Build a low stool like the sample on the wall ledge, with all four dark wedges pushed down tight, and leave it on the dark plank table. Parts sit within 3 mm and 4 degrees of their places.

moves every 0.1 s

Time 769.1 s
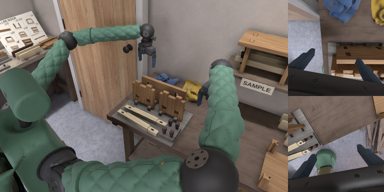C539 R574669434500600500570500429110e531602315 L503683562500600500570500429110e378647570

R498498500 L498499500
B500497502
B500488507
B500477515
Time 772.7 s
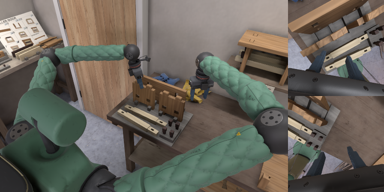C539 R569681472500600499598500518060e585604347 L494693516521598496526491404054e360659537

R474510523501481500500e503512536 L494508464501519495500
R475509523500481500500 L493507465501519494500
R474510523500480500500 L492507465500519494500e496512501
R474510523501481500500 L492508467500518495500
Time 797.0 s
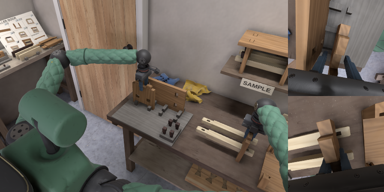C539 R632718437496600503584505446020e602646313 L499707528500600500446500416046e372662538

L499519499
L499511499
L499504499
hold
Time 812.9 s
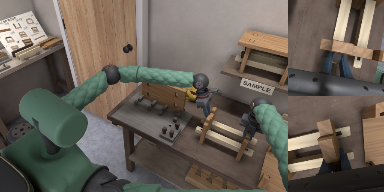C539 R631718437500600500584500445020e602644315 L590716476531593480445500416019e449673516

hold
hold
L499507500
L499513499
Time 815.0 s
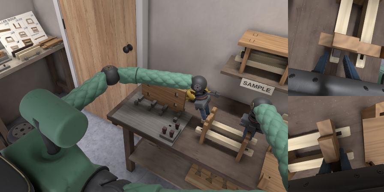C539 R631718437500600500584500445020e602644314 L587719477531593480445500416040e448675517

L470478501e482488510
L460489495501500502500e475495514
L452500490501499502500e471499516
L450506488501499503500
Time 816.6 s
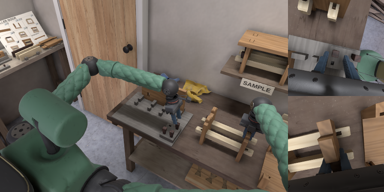C539 R631718437500600500584500445020e602644315 L546721470524596485446500416040e418669531

L500515500
L499520500
L499520500
L499514500
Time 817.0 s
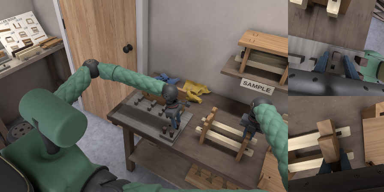C539 R631718437500600500584500445020e602644315 L547729470524596485446500416040e419673532

L499507499
L499502499
hold
L499499500500500500460
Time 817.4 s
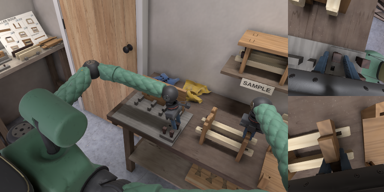C539 R631718437500600500584500445020e602644315 L547731470524596485446500416040e419675532

hold
hold
hold
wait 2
L499489500e504494498
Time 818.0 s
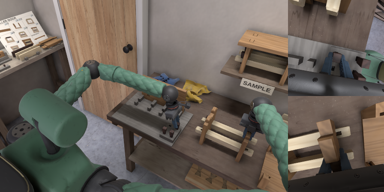C539 R631718437500600500584500445020e602644315 L547731470524596485446500416019e419675532

L499477499
L500462499
L503453498
L514459495499500499500
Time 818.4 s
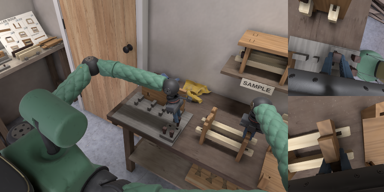C539 R631718437500600500584500445020e602644314 L547717469524596485446500416019e419667531

L528471490498500498500e528491488
L541486486498500497500e539501484
L549495483498501496500e544508481
L547501484498501496500e543511480
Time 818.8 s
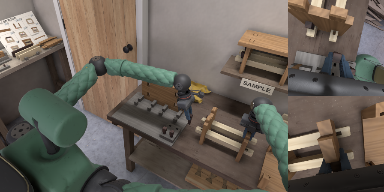C539 R631718437500600500584500445020e602644314 L564709464527594482445499416019e433665524

L539502487498500497500e536512482
L526504491e525512487
L515506495e517510491
L507505498500500499500e509507495
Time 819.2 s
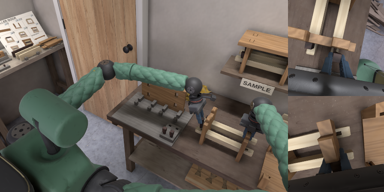C539 R631718437500600500584500445020e602644315 L577712460530593480445499416019e443668519

L503503498500500499500e508508496
L501501499e506507497
hold
hold
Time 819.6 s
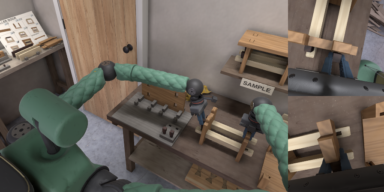C539 R631718437500600500584500445020e602644315 L578713459530593480445500416019e445668518

hold
L498499499
hold
L499500499
L499502500
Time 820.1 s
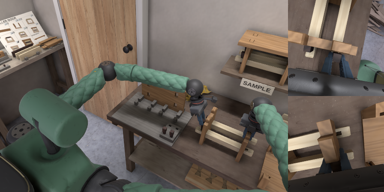C539 R631718437500600500584500445020e602644315 L578714459530593480445500416019e445668518

L499503500
L499504499501500499500
L499505499
L499506499500500500500
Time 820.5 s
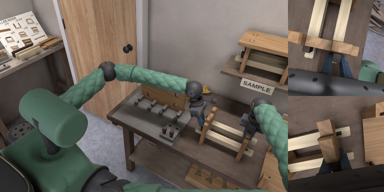C539 R631718437500600500584500445020e602644315 L578716459531593480445501416019e445669519

L499506500
L499505500
hold
L499504499
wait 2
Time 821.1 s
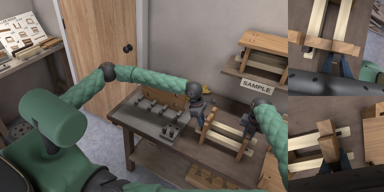C539 R631718437500600500584500445020e602644315 L578716459531593480445500416019e445671519

L499508499
L500513499
L500519499
L500522499e506512497
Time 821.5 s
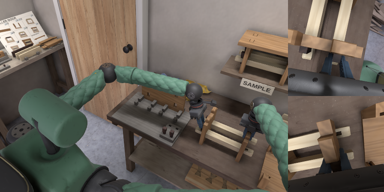C539 R631718437500600500584500445020e602644315 L579719459531593480445500416019e445673519

L500521499e506511497
L500515499e506511497
L499511499e506510497
L499511499e504511498
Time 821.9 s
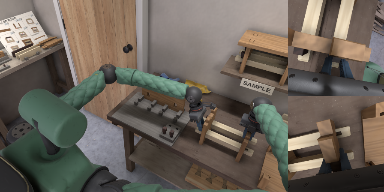C539 R631718437500600500584500445020e602644315 L579724459531593480445500416019e445674519

hold
hold
hold
L499505499
R499501500500500500520 L499499499500500500521
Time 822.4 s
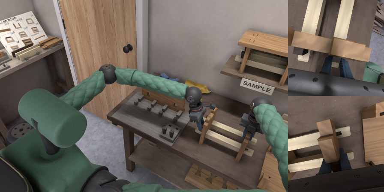C539 R631718437500600500584500445020e602644315 L579724459531593480445501416019e445674519

L499498499
hold
R498498499 L498497500
R497493499 L497495500
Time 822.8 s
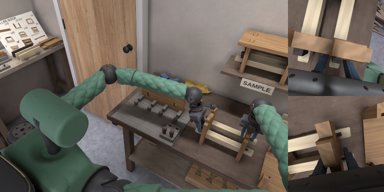C539 R631719438500600500584500445040e602644315 L579725459531593480445500416040e445674519

R497486499 L493486502
R498477499 L488475507500500500510
R498462499 L480467517501500502500
R496453499501499500500 L475464526503500504500e485479506
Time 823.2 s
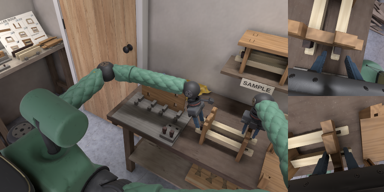C539 R631710437500600500584500445040e601641314 L575716462530593481445500416050e440670521

R490459496501495500500 L472464534504500506500e485475505
R482471491502490501500 L470466538505500508500e486477504
R475487486503485501500 L471469539505499509500e487481503
R470497484503482501500 L471471539505500508500e486481503
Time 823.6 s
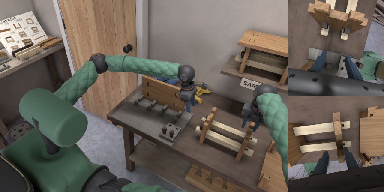C539 R624697434499600503590502457040e600641307 L563701478521597487446500416050e431658524

R467501483504481501500 L469475542505500508500e483484504
R466500484504481501500 L468481543504500507500e483490505
R466501483504481501500 L468489545503500506500e481496507
R466500483504481501500 L467495547503500505500e479499508
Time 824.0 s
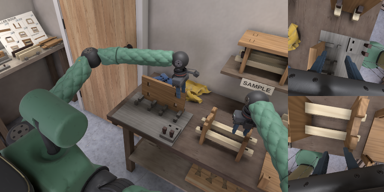C539 R610698427496600509599505485040e599649296 L550693497511599493446500416050e420652527

R466501483503481501500 L467499546503500505500e478502508
R466502484503481501500 L467500546503500505500e480502507
R464503489504481501500 L466500548504499505500e480503507
R462505497504481501500 L468500545503499505500e482501505
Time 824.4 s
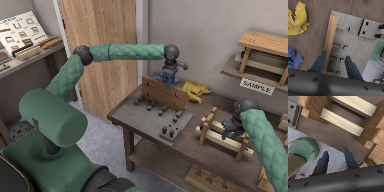C539 R596700421492599513599506514040e598658288 L536694518504600498446500416050e408651531

R459509509503481501500 L475500534502500504500
R457512519504481501500 L483499523502500502500
R455514525504482501500e507484529 L491500511
R454516527504482501500 L497499503
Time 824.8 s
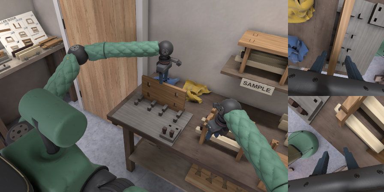C539 R578705428487598515591505541040e599654294 L529694529500600500446500416050e402651533

R454517529504482501500
R453516530504481501500
R451516530504481501500e506480549
R452516530504481501500
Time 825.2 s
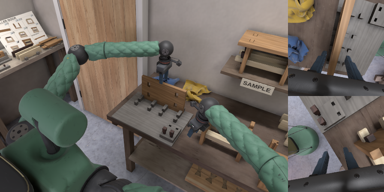C539 R558713441482597516576503565040e601644311 L529694529500600500446500416050e402651533

R454516529504482501500
R455515528505483501500e500481552
R464512522504486501500e496480546
R477507514502491501500e496485533
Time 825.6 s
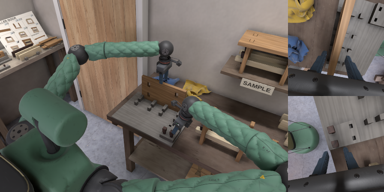C539 R540720452477596516557500582040e601635331 L529694529500600500446500416050e403651533

R488502507e499496520
R495500502501499500500e501502510
Re501503505
hold
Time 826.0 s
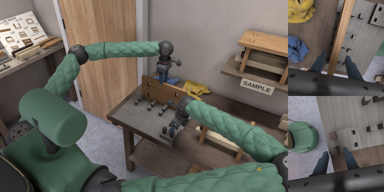C539 R538721454476596516554499584040e601634334 L529694529500600500446500416050e403651533

R499498500500500500500
hold
L498499500
L498499500
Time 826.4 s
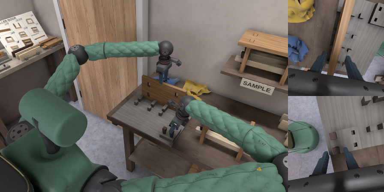C539 R538721454476596516554499584040e601634334 L529694529500600500446500416050e402651533

hold
hold
R499507499
R499515499
R499519500
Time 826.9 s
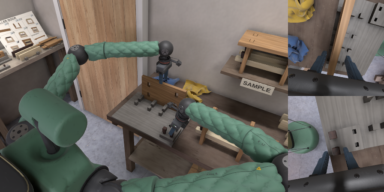C539 R538725454476596516554500584040e601635335 L529694529500600500446500416050e402651533

R499518500e501500512
R499514499e498494512
R499507499e497492510
R499502500e499496508
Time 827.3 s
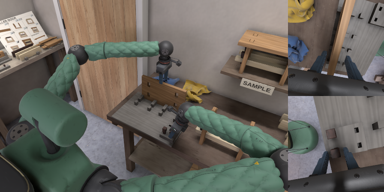C539 R538731454476596516554500584040e600633338 L529694529500600500446500416050e402651533

R499499500e500499507
hold
R499499500500500500460
R499498500
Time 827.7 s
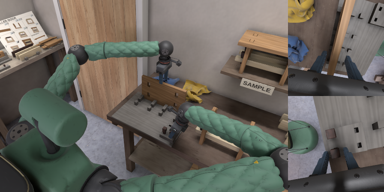C539 R538731454475596516554500584036e600632338 L529694529500600500446500416050e402651533

hold
hold
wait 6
R498498500
hold
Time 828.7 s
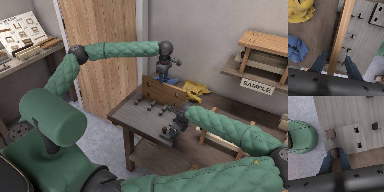C539 R538731454476596516554500584019e600632338 L529694529500600500446500416050e402651533

R498499500
R498499500
hold
R498497500
R498489500
R499478499
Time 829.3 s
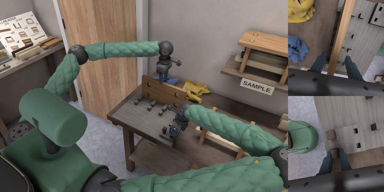C539 R538728454476596516554500584019e600631338 L529694529500600500446500416050e402651533

R502467497
R508460493
R521468485500500501500
R534481476
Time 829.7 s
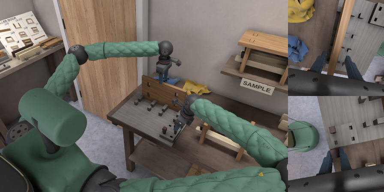C539 R542715451475595517554499584019e599630327 L528694529500600500446500416050e402651533

R542492470501500501500e506531455
R545495469501500501500e505535455
R545497469e502533460
R545497469500501500500e500534461
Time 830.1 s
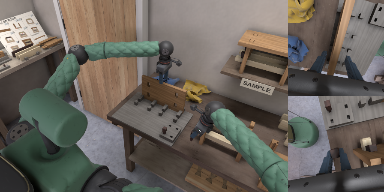C539 R564713436473595518554499584019e600645305 L529694529500600500446500416050e402651533

R545496469500501500500
R547496468500500501500
R545496469
R546496468500500501500
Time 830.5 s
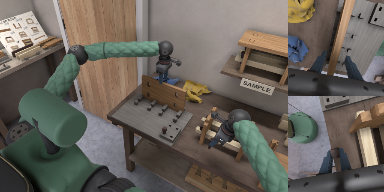C539 R584712423471594519555500584019e598661287 L529694529500600500446500416050e402651533

R545496469
R545496469500500500500
R546496470500500500500
R546495472
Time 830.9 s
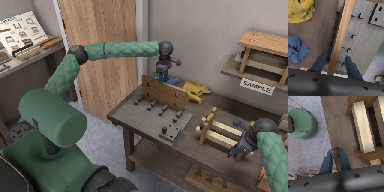C539 R602711411470593520555500584019e595674276 L529694529500600500446500416050e402651533

R544496481500500500500
R541496494
R538496510500501500500e509473522
R534496525e512462533
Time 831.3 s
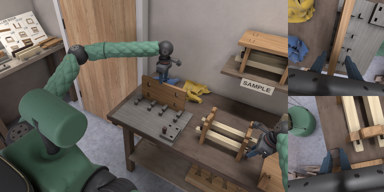C539 R622710409469593520555500583019e595673278 L529694529500600500446500416050e402651533

R532497537e515453548
R531497544
R530497548
R529497548
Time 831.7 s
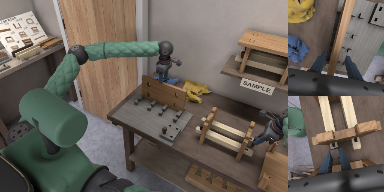C539 R636710427469593520555501583019e600654297 L529694529500600500446500416050e402651533

R523498542
R517500536
R507503525
R499505514
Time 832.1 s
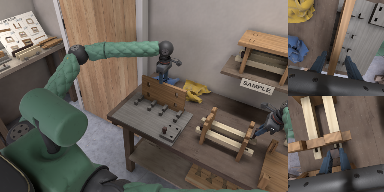C539 R643711440469593520555501583019e603646315 L529694529500600500446500416050e402651533

R495504506
R495502503
R496500502
hold
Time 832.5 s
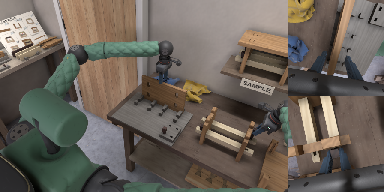C539 R642713442470593520555500583019e603646317 L529694529500600500446500416050e402651533

hold
R499498499
hold
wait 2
R498497499
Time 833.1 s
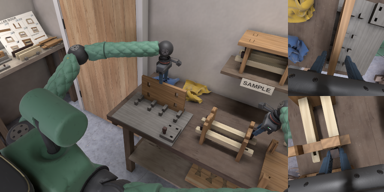C539 R642713442470593520555500583019e603646317 L529694529500600500446500416050e402651533

hold
hold
hold
R499499499
R498500500500499500500
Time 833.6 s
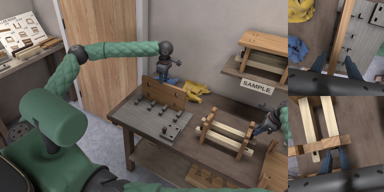C539 R642713442469593520555500583019e603646317 L529694529500600500446500416050e402651533

R498501500
R498501501
R498502500
R497503500500500499500
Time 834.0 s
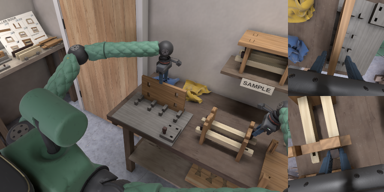C539 R641715443469593520555500584019e603646317 L529694529500600500446500416050e402651533

R498505500
R498505500
R498505500
R498505500
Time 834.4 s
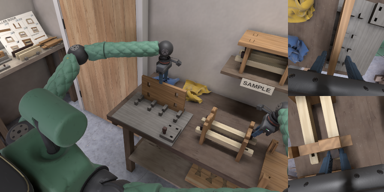C539 R641717443470593520555499584019e603647317 L529694529500600500446500416050e402651533

hold
hold
hold
R497506500
R497511500
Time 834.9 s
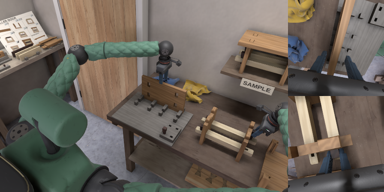C539 R641717443470593520555500584019e603647318 L529694529500600500446500416050e402651533

R496517500
R496521500
R497519500
R497514500
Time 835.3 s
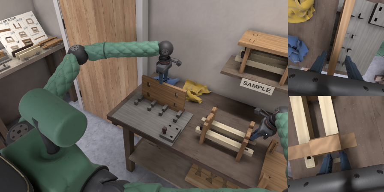C539 R641724443470593520555500584019e604649318 L529694529500600500446500416050e402651533

R497510499
R497510499
hold
hold
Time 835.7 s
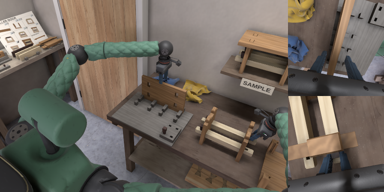C539 R641724443470593520555499584019e604649318 L528694529500600500446500416050e402651533

R497504499
R498500499500500500521
R498499499
R497498499
